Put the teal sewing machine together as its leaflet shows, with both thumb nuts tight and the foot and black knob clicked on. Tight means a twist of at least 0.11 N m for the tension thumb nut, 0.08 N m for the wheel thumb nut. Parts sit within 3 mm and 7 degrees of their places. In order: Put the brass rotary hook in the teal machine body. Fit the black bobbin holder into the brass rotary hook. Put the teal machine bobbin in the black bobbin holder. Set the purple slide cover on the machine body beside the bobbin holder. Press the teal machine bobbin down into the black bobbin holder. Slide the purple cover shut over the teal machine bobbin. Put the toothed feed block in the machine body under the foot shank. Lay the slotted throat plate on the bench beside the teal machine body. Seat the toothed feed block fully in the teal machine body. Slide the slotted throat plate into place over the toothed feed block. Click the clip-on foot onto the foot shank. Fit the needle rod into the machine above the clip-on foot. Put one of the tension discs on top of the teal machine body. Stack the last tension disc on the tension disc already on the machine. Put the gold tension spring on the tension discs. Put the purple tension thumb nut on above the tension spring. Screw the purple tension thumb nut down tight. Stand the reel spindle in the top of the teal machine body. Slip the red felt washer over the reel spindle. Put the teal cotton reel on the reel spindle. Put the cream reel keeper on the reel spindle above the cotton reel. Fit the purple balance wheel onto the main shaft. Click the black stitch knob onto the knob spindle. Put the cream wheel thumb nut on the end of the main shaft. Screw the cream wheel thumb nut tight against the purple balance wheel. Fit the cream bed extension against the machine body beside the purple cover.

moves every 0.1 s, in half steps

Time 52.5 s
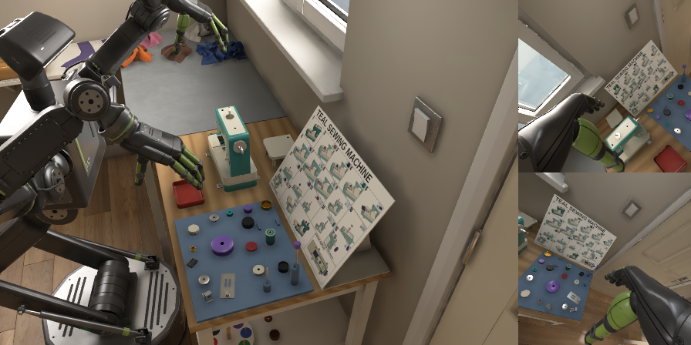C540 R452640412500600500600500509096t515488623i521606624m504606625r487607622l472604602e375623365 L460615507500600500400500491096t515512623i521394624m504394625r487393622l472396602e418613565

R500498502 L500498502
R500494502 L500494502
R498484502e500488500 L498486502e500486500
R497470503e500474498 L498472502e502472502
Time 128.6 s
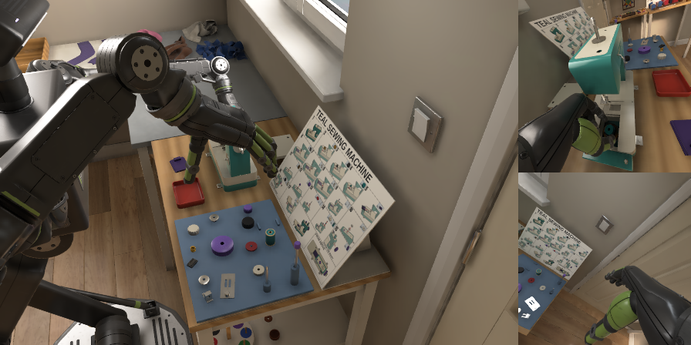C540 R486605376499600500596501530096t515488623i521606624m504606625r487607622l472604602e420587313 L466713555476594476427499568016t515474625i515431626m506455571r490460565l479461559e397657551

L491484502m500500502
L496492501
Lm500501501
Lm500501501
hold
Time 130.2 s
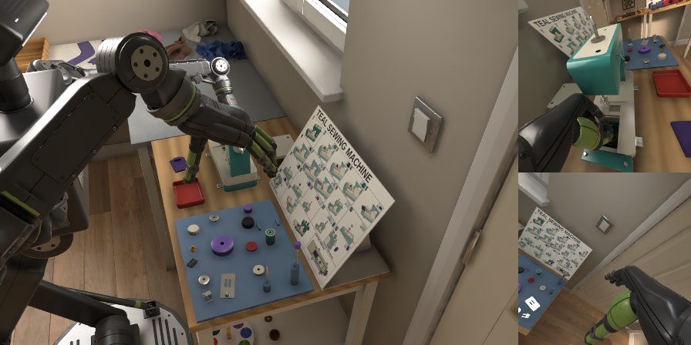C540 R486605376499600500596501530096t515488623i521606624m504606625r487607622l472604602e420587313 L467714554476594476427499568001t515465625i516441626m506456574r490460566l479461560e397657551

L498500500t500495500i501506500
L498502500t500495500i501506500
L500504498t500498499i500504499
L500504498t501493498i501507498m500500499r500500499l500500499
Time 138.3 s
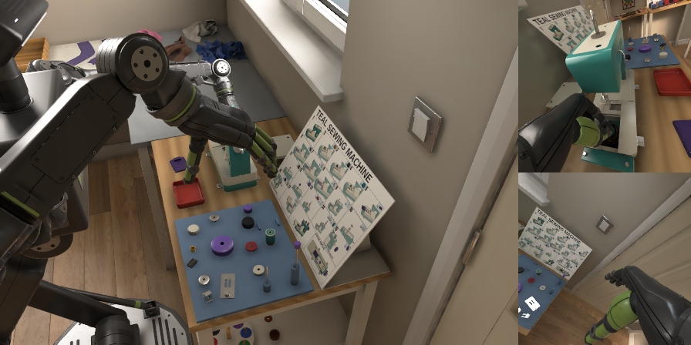C540 R486605376499600500596501530096t515488623i521606624m504606625r487607622l472604602e420587313 L467715554476594476427499568000t515458624i517448625m506455563r490457556l478458551e399658550

L491500502
L490500500
L491500496
L495500493
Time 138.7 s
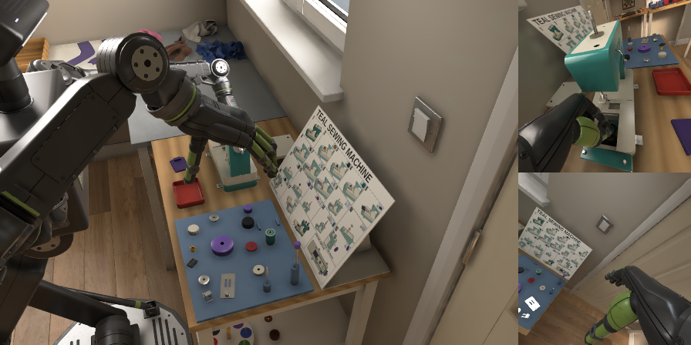C540 R486605376499600500596501530096t515488623i521606624m504606625r487607622l472604602e420587313 L466715554476594476427499568000t514458624i517448625m506455563r490457556l478458551e397658551

L497502493
L501502494
L503502495t501493498i500508498m500500501l500500501
L505502497t502492497i501509497r500500501
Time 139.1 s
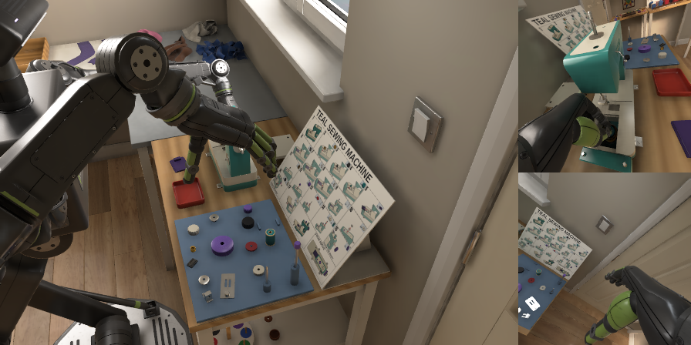C540 R486605376499600500596501530096t515488623i521606624m504606625r487607622l472604602e420587313 L467715553476594476427499568000t515458624i517448625m506455563r490457556l478458551e398658551

L502502500t501491497
L498502502r500499500
L496502501t500495499i500501499m500501502r500501502l501501502
L494500501m500501505r500502504l501502504
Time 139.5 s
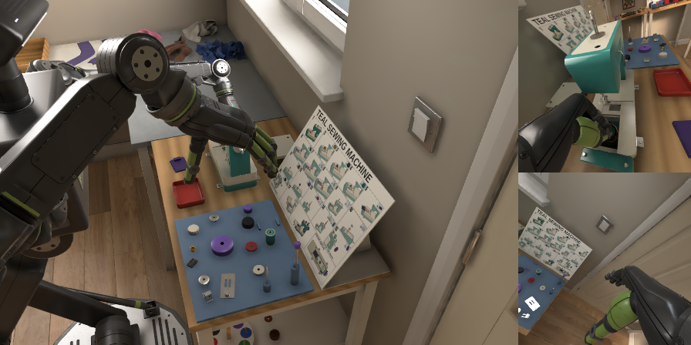C540 R486605376499600500596501530096t515488623i521606624m504606625r487607622l472604602e420587313 L467715554476594476427499568000t514460625i517451625m506455564r490457557l478458552e398658550

L494498501m500501507r500502506l501502505
L496494501t501496499i500499500m500501506r500501505l501501505
L498490500m500500505r500501504
L498484500m500500503r500501503l500500502
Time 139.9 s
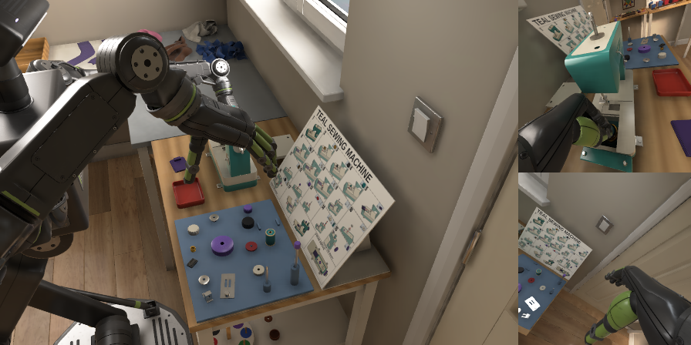C540 R486605376499600500596501530096t515488623i521606624m504606625r487607622l472604602e420587313 L466715554476594476427499568000t514461625i517450625m506457571r490459563l479461558e397658551

L496482501m500500502l500500502
L495484503m500500502
L495490503r500500501
L496494501
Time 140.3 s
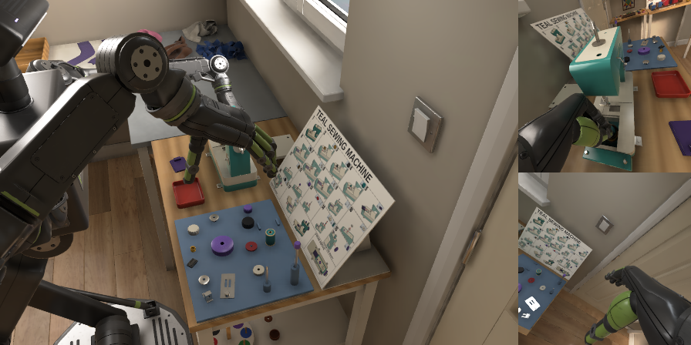C540 R486604376499600500596501530096t515488623i521606624m504606625r487607622l472604602e420587313 L466712555476594476427499568000t514461625i517450625m506457574r490460565l479461559e396657552

hold
L498498500
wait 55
Lt501495499
hold
hold
hold
hold
hold
hold
hold
hold
hold
hold
Li500501500
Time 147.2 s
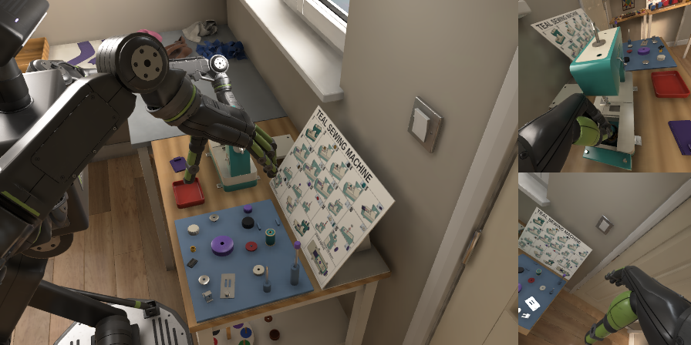C540 R486605376499600500596501530096t515488623i521606624m504606625r487607622l472604602e420587313 L466712555476594476427499568000t514460625i517449625m506456574r490460566l479461560e396657552

hold
Lt501492498i500505499m500500499
Lt501489497i501509497m500500497r500500497l500500497
Ll501500497
Lm500500497r500500497
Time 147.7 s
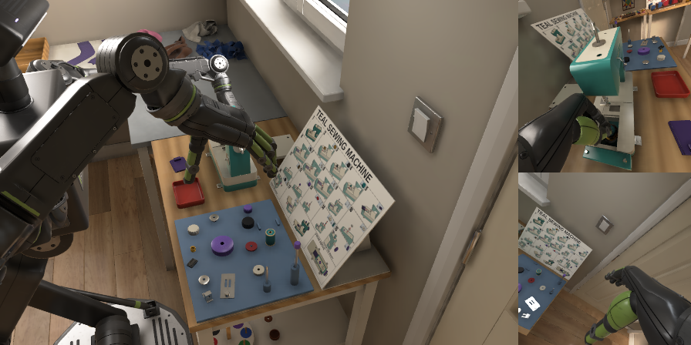C540 R486605376499600500596501530096t515488623i521606624m504606625r487607622l472604602e420587313 L466712555476594476427499568000t514458625i517448626m506456572r490460564l479461557e396657552

Lt501492498i501507498m500500497r500500497l501500498
Lm500500497r500499498l500500498
Lt502492498l500499498
Lt502493497i501506498l500499500
Lt502494498m500500501r500499501l500500501
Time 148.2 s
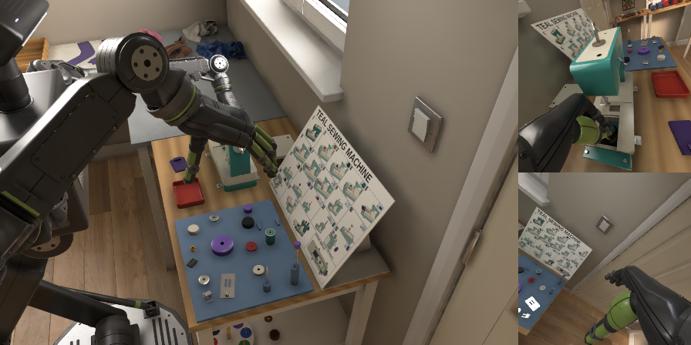C540 R486605376499600500596501530096t515488623i521606624m504606625r487607622l472604602e420587313 L466712555476594476427499568000t514459625i517448626m506456569r490459561l479460555e396657552

L496498499t501494498i501505499
L478496497t501496499i500501500m500500502r500500502l500501502
L454494496500500498500t501493498i500504499m500500503r500501502
L424498492503504495500t501491497i501508497m500500501r500501500l501500500
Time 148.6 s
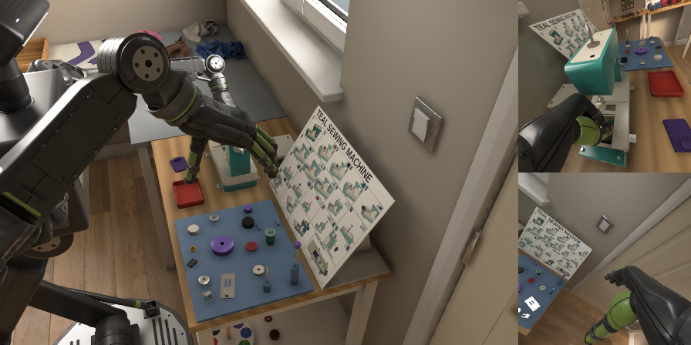C540 R486605376499600500596501530096t515488623i521606624m504606625r487607622l472604602e420587313 L461711554476594476427499568000t514459625i516448626m506456571r490459563l478461557e390657554

L403502485506506491500m500500498r500499498l501499498
L406506482506506489500t501493498i501506498r500499498
L424508482506506489500t501497499i500499500m499500500r500499500l500500501e410464517
L456506486m500500503r500501503
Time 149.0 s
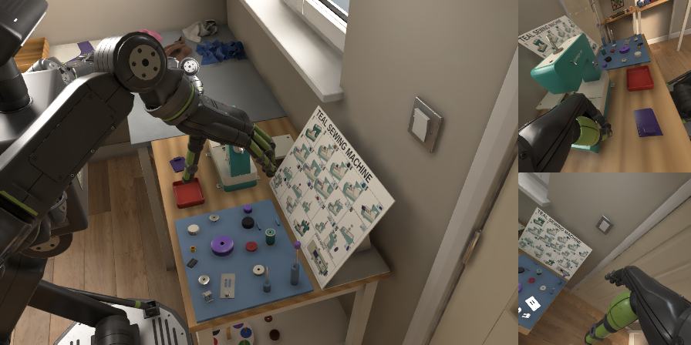C540 R485604376499600500596500530096t515488623i521606624m504606625r487607622l472604602e420587313 L442713551483597482430501572000t514460625i517450625m506456569r490459561l479460556e366653559

L485502495500502498500m500500504l500501503
Lr500501503
Lm500500502l500501502
Ll500500501
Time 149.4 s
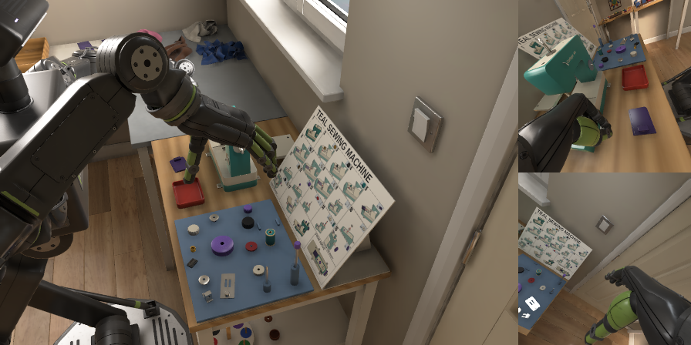C540 R486605376499600500596501530096t515488623i521606624m504606625r487607622l472604602e420587313 L441714551483597482431501572000t514461625i517450625m506457573r490460565l479461559e364651560

Lm500500501
hold
Lt501501500i499492502
Lt500516503i498481504
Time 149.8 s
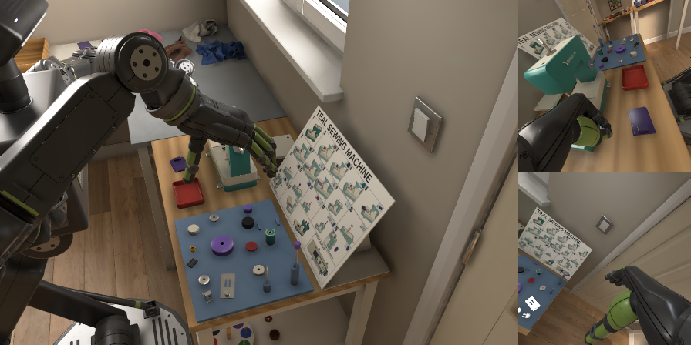C540 R485604376499600500596501530096t515488623i521606624m504606625r487607622l472604602e420587313 L441714551483597482431501572000t514461625i517449625m506457574r490460565l479461559e364651560

Lt499531502i497461502
Lt502540500i499452498r500500501
Lt501538495
hold
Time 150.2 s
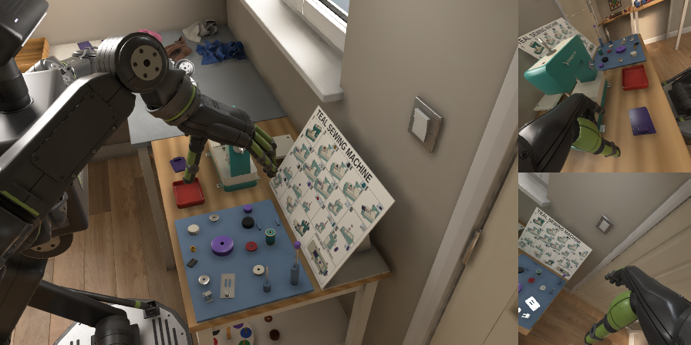C540 R485604376499600500596501530096t515488623i521606624m504606625r487607622l472604602e420587313 L441714551483597482431501572054t515499626i515403626m506456574r490460566l479461559e364651560

Li500491497
hold
hold
L481502494503502497500t500490502i500505501
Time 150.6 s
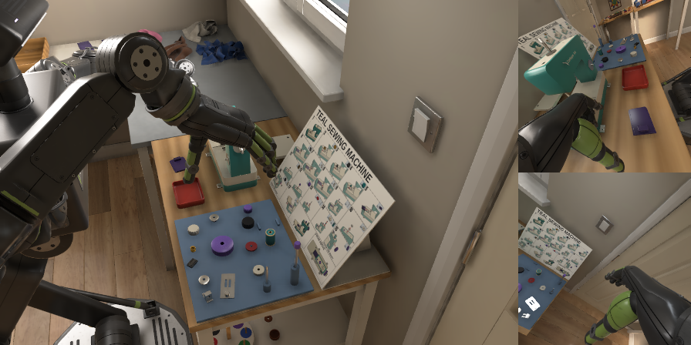C540 R485604376499600500596501530096t515488623i521606624m504606625r487607622l472604602e420587313 L441714551483597482431501572070t515512623i515398625m506456574r490460566l479461559e364651560

L458508485506504491500t500484501i500512501
L437514478509508486500t500485500i500510500
L426516472514512483500t500490495
L429516470517514479500t500491489i500506490
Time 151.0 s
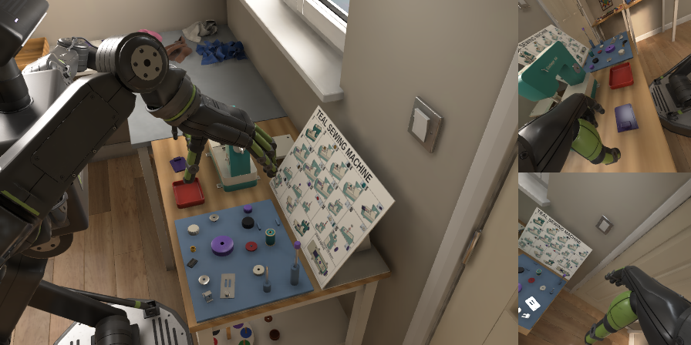C540 R485604376499600500595501530096t515488623i521606624m504606625r487607622l472604602e420587313 L429717547492599490435502576047t515495623i515410626m506456574r490460566l479461559e352641561

L443514471515514477500t501489484i500511484
L460510477515514477500t501490486i501511483
L476506480517514477500t501488492i501509490
L491502486517514477500t501489497i502510497
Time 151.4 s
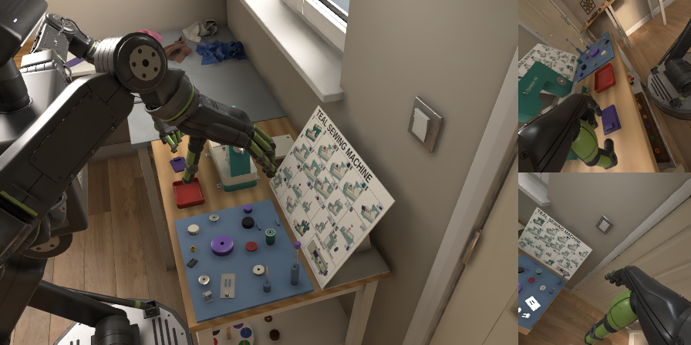C540 R485604376499600500596501530096t515488623i521606624m504606625r487607622l472604602e420587313 L420719542507600501443503582030t516484608i516422609m506456574r490460566l479461559e347625561

L504500491517516477500t501492499i501511499
L519502496515516477500t501494500i501505500
L527506498515514479500t500499500i500501499
L523518499511508486500t499503499i500502499m500500499r500500498l500500499
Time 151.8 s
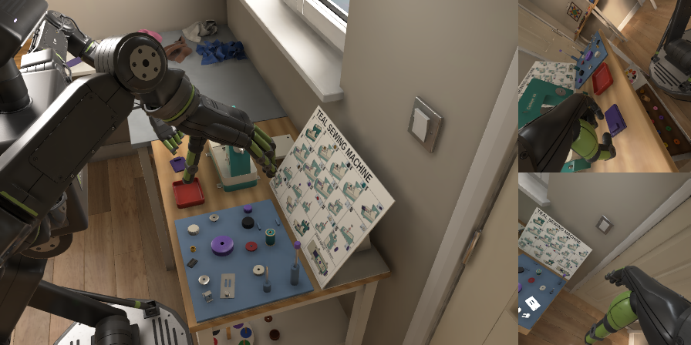C540 R485604376499600500596500530096t515488623i521606624m504606625r487607622l472604602e420587313 L424720541527595513454501589014t517474607i517432608m506456574r490460566l479461559e347624561

L516524501506504491500t500501500i500502500m500500501r499500500l500500501
L508516502i500500501
Lt500498500i500502500m500500499r500499500l501500500
Lt500497500i500501500m500499500r501500500l501500500
Lt500498499i500503499m500500499r500500499
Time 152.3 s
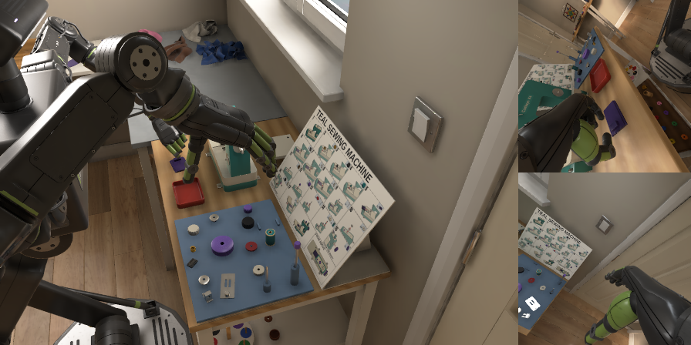C540 R485604376499600500596500530096t515488623i521606624m504606625r487607622l472604602e420587313 L426724541531594515456500590014t517474606i517434608m506456573r490460566l479461559e347628561

Lt500499500i500501500m500500501r500500501
Lt500498499i500503499m500501500r500500499l500500499
Lt501500500i500499500m500500501r500500501l499500500
Ll500500501
Ll500500501
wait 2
Lr500500499
hold
L502500498
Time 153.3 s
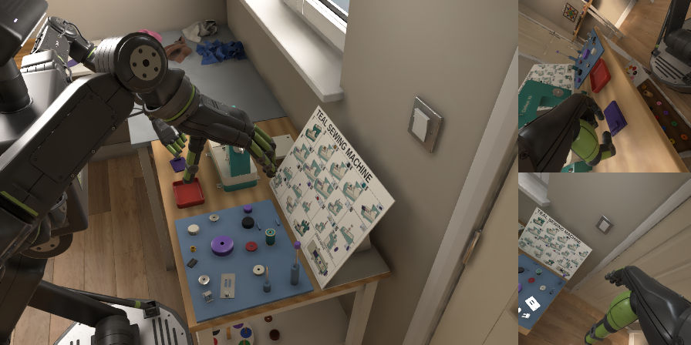C540 R485604376499600500596501530096t515488623i521606624m504606625r487607622l472604602e420587313 L426724541531594515456500590012t518472606i517434607m506456575r490460566l479461560e347628561

hold
hold
hold
L502516500
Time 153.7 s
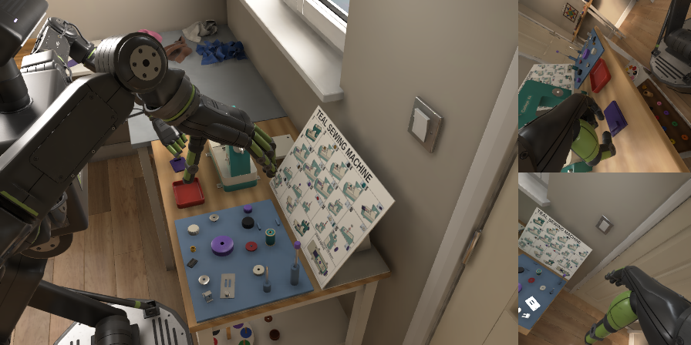C540 R485604376499600500596501530096t515488623i521606624m504606625r487607622l472604602e420587313 L426724541531594515456500590012t518472606i517434607m506456575r490460566l479461560e347628561

L506534499
L504536499
L500526500
L498514500
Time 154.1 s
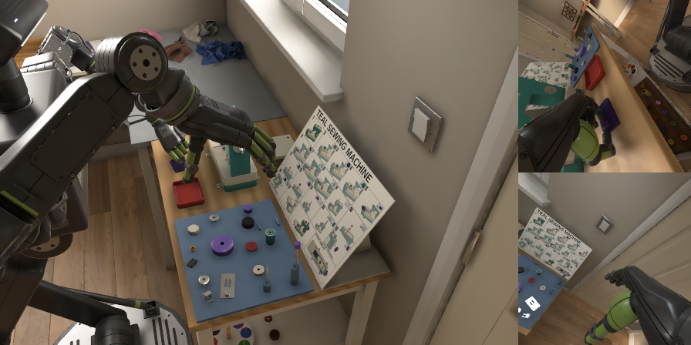C540 R485604376499600500596501530096t515488623i521606624m504606625r487607622l472604602e420587313 L427731541531594515456500590012t518472606i517434607m506456575r490460566l479461560e348635561

hold
L500500498502502500500
Lt499495500i500504501
L498500500500500500500
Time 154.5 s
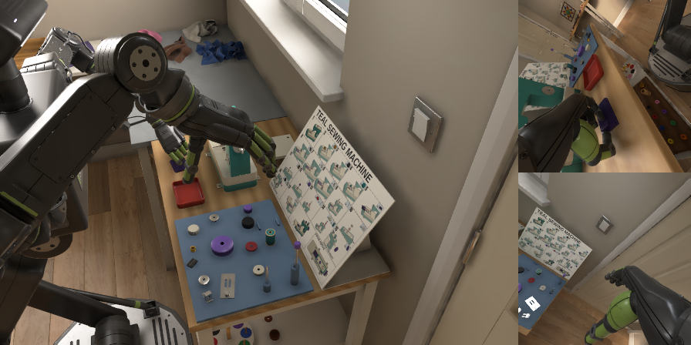C540 R485604376499600500596500530096t515488623i521606624m504606625r487607622l472604602e420587313 L427731541531594515456500590011t518472606i518435607m506456575r490460566l479461560e348636561

Lt500496500i500504501
Lt500498500i500504500
Li500504500
Lt500503500i500504500
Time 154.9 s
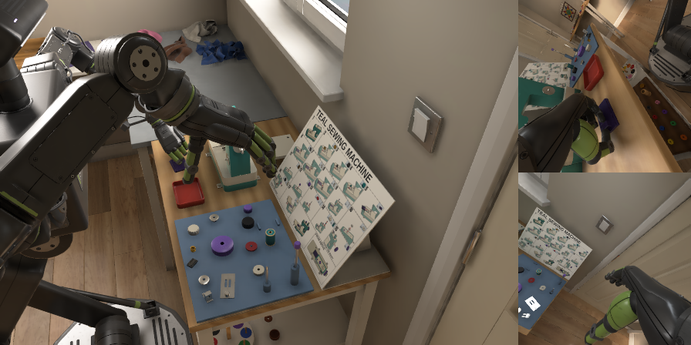C540 R485604376499600500596500530096t515488623i521606624m504606625r487607622l472604602e420587313 L427731541531594515456500590004t517468606i518440607m506456575r490460566l479461560e348636561

Li500504501
Li500504501
Li500504501
Li500504500
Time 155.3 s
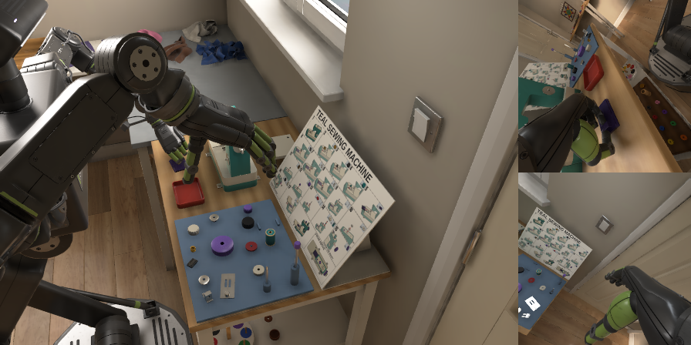C540 R485604376499600500596500530096t515488623i521606624m504606625r487607622l472604602e420587313 L427731541531594515456500590005t517471606i519445607m506456574r490460566l479461560e348636561

Li500504500
L500500500t501495498i501503498m500500499l500500499
Lt501489495i501507495m500500497r500500497l501500497
Lt502484493i503512492
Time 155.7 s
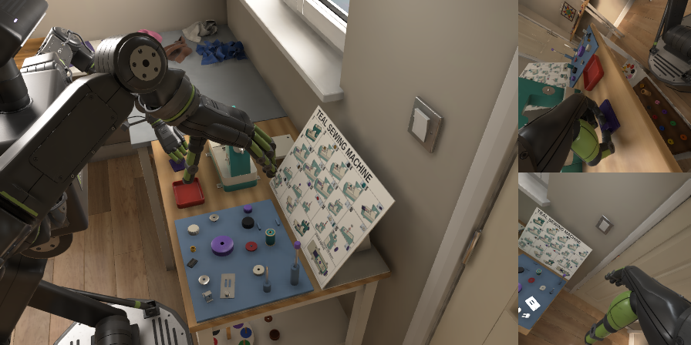C540 R485604376499600500596500530096t515488623i521606624m504606625r487607622l472604602e420587313 L427731541531594515456500590003t518470606i519446607m506456574r490460566l478461560e348636561

Lt501486493i503513491m500500497r500500497
L500500500t501486492i503516490m500500497r500500497l501500497
L502500500m500500497
Li503516490m500500497r500500497
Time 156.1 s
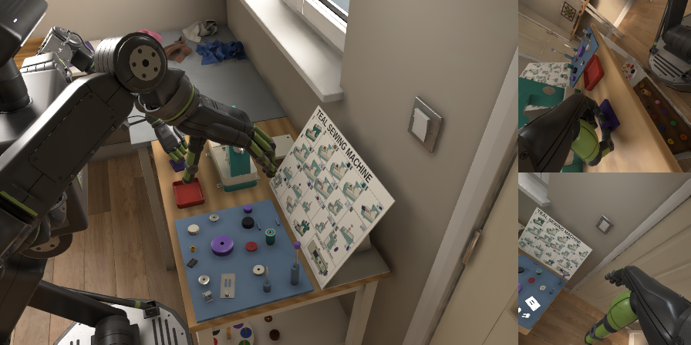C540 R485604376499600500596500530096t515488623i521606624m504606625r487607622l472604602e420587313 L427731541531594515456500590001t518467607i519445608m507456570r490460561l479461555e348635561

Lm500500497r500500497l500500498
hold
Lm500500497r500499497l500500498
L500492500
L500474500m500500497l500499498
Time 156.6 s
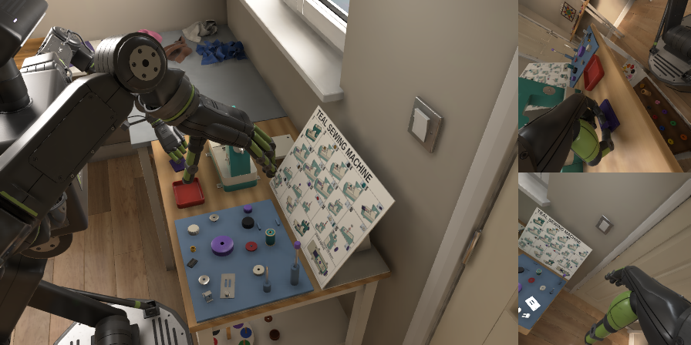C540 R485604376499600500596500530096t515488623i521606624m504606625r487607622l472604602e420587313 L427730541531594515456500590001t518467607i519445608m507456565r491460558l479461553e348635561

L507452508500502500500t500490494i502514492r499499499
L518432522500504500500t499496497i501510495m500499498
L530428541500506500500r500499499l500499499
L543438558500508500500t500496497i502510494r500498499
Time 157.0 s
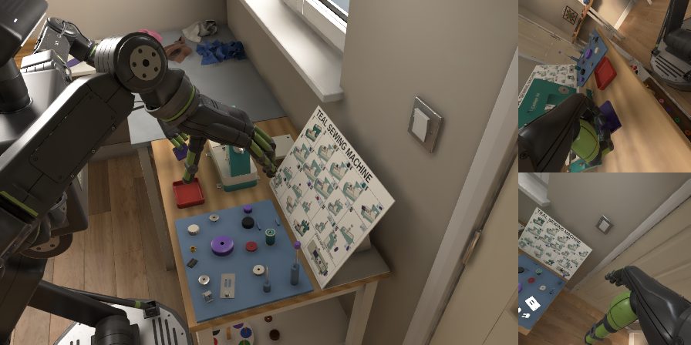C540 R485604376499600500596500530096t515488623i521606624m504606625r487607622l472604602e420587313 L430718546531594515459500591002t518467607i518445609m507455563r490459557l478459551e348628561

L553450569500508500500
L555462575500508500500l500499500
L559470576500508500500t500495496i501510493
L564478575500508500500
